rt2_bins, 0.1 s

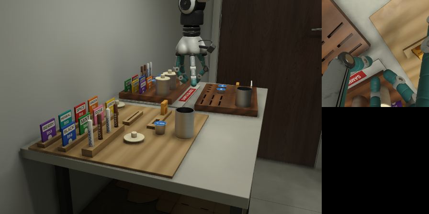R 593 -191 920, -2 -1 -100, 100 4 -2, 28, tips 0 -22 147, 111 -36 130, 13 18 146, -13 18 147, -112 -36 130. Base. Camera 329 819 1174, 33 -89 -33, -94 -35 1

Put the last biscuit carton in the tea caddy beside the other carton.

0 138 146 126 128 128 128 209 128 128 128 128 128 128 128 128 128 128 128 128 128 128 128 128 128 128
